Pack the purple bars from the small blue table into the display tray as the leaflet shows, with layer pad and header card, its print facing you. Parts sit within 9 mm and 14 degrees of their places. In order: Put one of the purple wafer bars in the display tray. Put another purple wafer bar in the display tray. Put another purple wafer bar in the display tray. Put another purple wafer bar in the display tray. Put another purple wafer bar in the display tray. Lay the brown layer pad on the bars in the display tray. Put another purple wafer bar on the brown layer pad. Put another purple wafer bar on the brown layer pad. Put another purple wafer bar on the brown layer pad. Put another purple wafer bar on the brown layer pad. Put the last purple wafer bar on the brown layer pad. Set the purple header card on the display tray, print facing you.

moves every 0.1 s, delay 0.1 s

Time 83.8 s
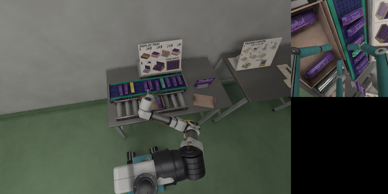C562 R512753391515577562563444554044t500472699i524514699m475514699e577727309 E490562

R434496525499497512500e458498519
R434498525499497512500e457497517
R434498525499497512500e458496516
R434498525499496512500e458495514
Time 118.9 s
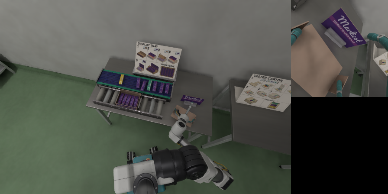C562 R590756358545557568588460475175t500397696i570541700m415548699e612724239 E490562

R445464514501496500500e472528539
R437476517501495500500e463532542
R433483518502495500500e458531542
R432486518502495500500e455529540
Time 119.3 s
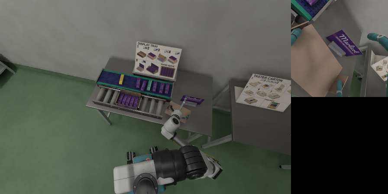C562 R572746363542556571589460479175t500397696i570541700m415548699e601734252 E490562

R431487518502494500500e452525539
R431487518502494501500e451521537
R431487518502494501500e451517536
R432487518502494501500e451514535
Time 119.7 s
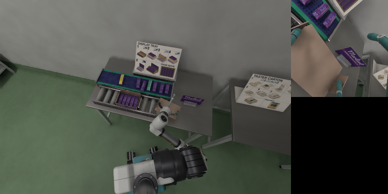C562 R550742370538555574590460483175t500397696i570541700m415548699e584742265 E490562

R432488518502494501500e451510534
R432489518502494500500e451507532
R431490518502494500500e451504530
R431492518502494501500e452502528
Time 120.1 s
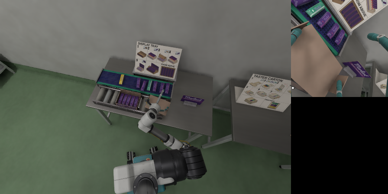C562 R528739376533554578591461488175t500397696i570541700m415548699e567745276 E490562

R431493518502494501500e453499526
R431495517502493501500e455497524
R431496517502493501500e455495522
R431497517502493501500e456493521
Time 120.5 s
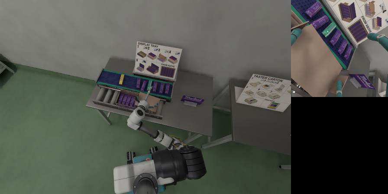C562 R506737382528552581592462493175t500397696i570541700m415548699e552744284 E490562

R431497518502494501500e456491521
R431497518502494501500e457488520
R432498518501494501500e457487519
R436500516501494501500e461486517
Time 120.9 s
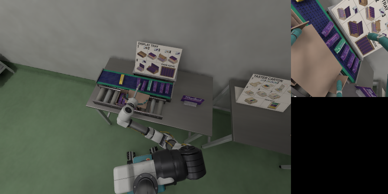C562 R483737389522551583593462498175t500397696i570541700m415548699e537741291 E490562

R442502515501494500500
R456508511
R471512507501497501500
R486511502
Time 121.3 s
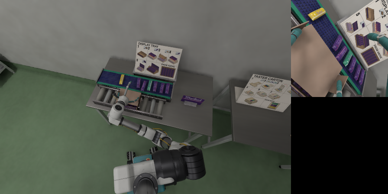C562 R468739393519550584592462502175t500397696i570541700m415548699e528737294 E490562

hold
hold
R499500499500499500500
R499499499
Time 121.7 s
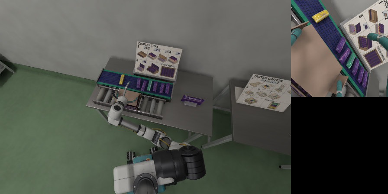C562 R466741394517550585593463503175t500397696i570541700m415548699e528738294 E490562

hold
R500500498
R501503498500501500500
R501506498500502500500
R501508498
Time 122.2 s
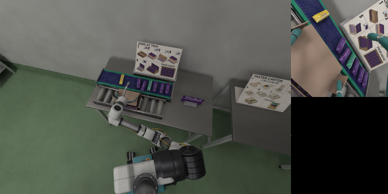C562 R467741394517550585593463503175t500397696i570541700m415548699e528738293 E490562

R501509498
R501508497
R502508496
R502507495
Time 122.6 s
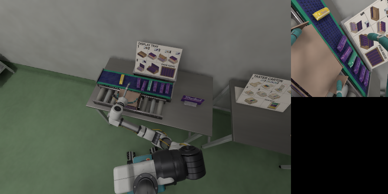C562 R467744393518550585593463502175t500397696i570541700m415548699e529739292 E490562

R502508496
R501508498499500499500
R499508500497500499500
R498508502496500498500e496497505
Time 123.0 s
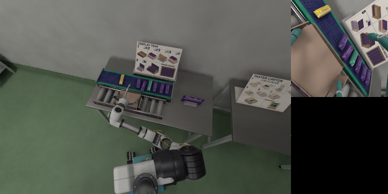C562 R468747393519550584593463502175t500397696i570541700m415548699e529739291 E490562

R497508502496500498500e495496506
R497507503495500497500
R497507503495500498500
R497506504495500498500
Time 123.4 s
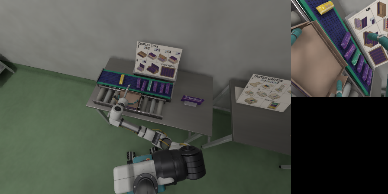C562 R467751393520554582592460504175t500397696i570541700m415548699e527738293 E490562

R497505503495500498500
R498503502
hold
hold
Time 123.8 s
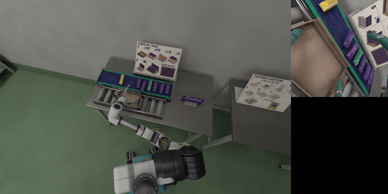C562 R467753395521558579591459506175t500397696i570541700m415548699e525737294 E490562

hold
Rt500507502i490494502m503499500
Rt500508503m504499501
Rt500506502i490494502m504497501
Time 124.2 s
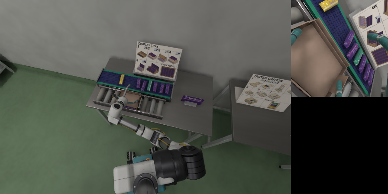C562 R467753395521558579591459506169t500400697i565538701m416549698e525737294 E490562

Rt500502501i490494501m502499501
Rt500501500i490494501
Ri490494501
Ri490494500
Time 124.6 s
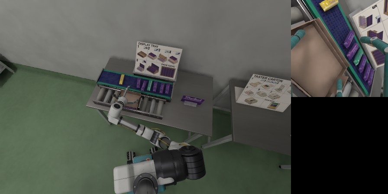C562 R467753395521558579591459506153t500405699i552530703m419547699e525737294 E490562

Ri490494500
Ri490494500
Ri490494499
Ri491495499
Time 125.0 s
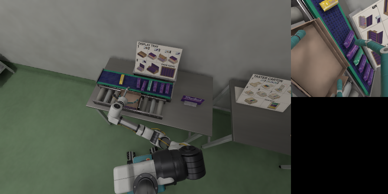C562 R467753395521558579591459506143t500405699i539523703m419547699e525737294 E490562

Ri493496499
Ri495497499
Ri496498499
Ri497498498
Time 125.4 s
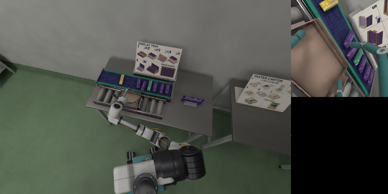C562 R467753395521558579591459506136t500405699i530517701m419547699e525737294 E490562

Ri497498498
R499499498
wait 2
R500488498t500508501i498499500m505497500
R503477500t500513501m510494500
R516469505498500501500t500513500m510494500e506497510
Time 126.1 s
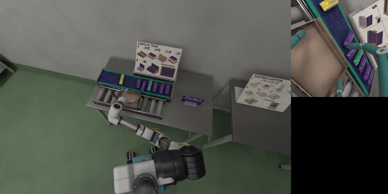C562 R467752394521558579591459506130t500407699i526515699m421546700e525737294 E490562

R532471510496500501500t500511500m510494500e516499512
R549482516494499501500t500512500m510494500e528502512
R560494519492499501500t500512500m510494500e536504509
R565502521492499502500t500512500m510494500e540504507
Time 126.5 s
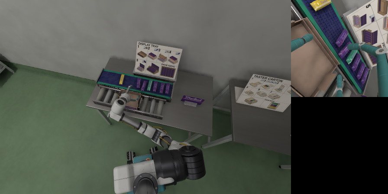C562 R478744398520562576591460508103t500428700i525514699m437537700e533737297 E490562

R566505522491499502500t500512500m510494500e540503506
R566506522492499502500t500512500m510494500e540501506
R566506522491499502500t500512500m510494500e539499507
R566507522492499502500t500512500m510494500e538498508
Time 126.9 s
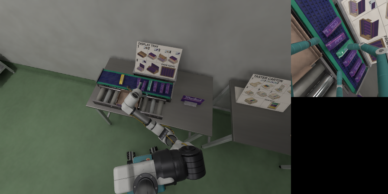C562 R499746405517569570592464513082t500444700i525514699m450529700e545738299 E490562

R566507522491499502500t500512500m510494500e537496509
R566507522491499502500t500512500m510494500e537494509
R565506522491499502500t500512500m510494500e536492510
R565508522492499502500t500512500m511494500e536491509
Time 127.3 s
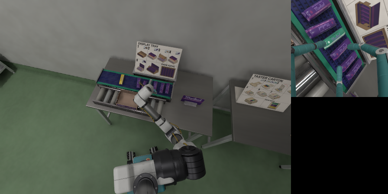C562 R520750412515577563593468518062t500460700i525514699m463521700e557736302 E490562

R565510521493499502500t500505500m511494500e535490508
R564514521495499501500t500505500m505498500e535491505
R562518520496499501500m504498500e534492501
R557522518t500505499i494497499m505497499e531494498
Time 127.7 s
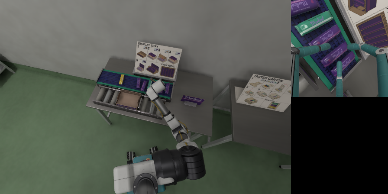C562 R541754419512582557593471521047t500470700i525514699m473516700e568734303 E490562

R549521515t500501500i500500501m502498500e526495497
R532515509i501500500
R516507504
hold
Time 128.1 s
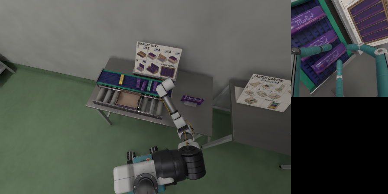C562 R555761424512583555593472522043t500472700i524514699m476514700e574732302 E490562

hold
hold
R501510500500501500500
R502521501
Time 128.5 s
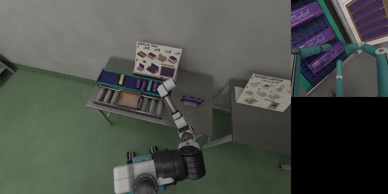C562 R556762424512582555593472522043t500471700i524514699m476514700e574732302 E490562

R502527502500501500500
R502524502500501500500
R501515501
hold
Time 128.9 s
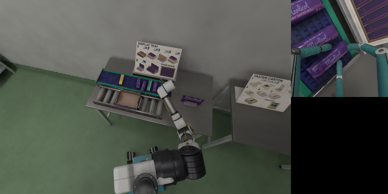C562 R557770425512583555594472521043t500471700i524514699m476514700e573734301 E490562

hold
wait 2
Rt500505500i496498500m505498500
hold
Rt500505500m505497500
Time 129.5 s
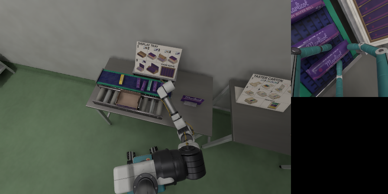C562 R557771425512583555594472521039t500474700i522513699m478513700e573734300 E490562

Rt500500499i496498501m500499500
Rt500504499i496498499m506496498
Rt500509497i491495497m511493496
Rt500508498i493496497
Rt500508498i493496498m510492497
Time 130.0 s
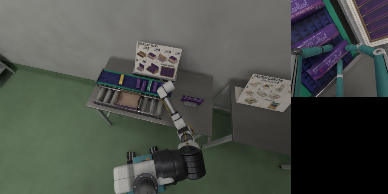C562 R557770425512583555594472521034t500476699i519511698m480514700e573734301 E490562

Rt500509498i493496498m511490496
Rt500510498i492495498m512489496
R500494499t500511497i490495497m514488495
R500484499
R499468499i492496498m513487495e504493510
